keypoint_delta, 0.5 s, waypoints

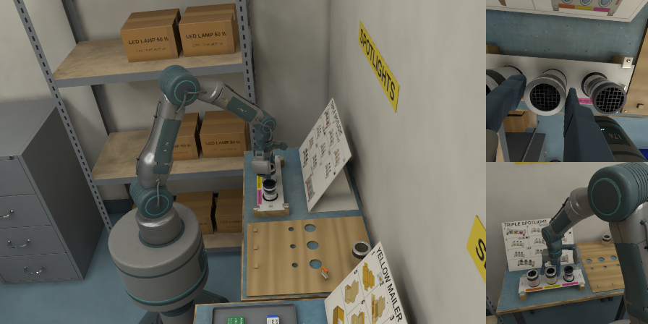R -12 1092 1363, -1 100 0, -23 -1 -97, 66. Base. Camera 1183, -6 60 80, 99 10 0

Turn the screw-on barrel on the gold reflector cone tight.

R510500502477500459525501542 B500500500
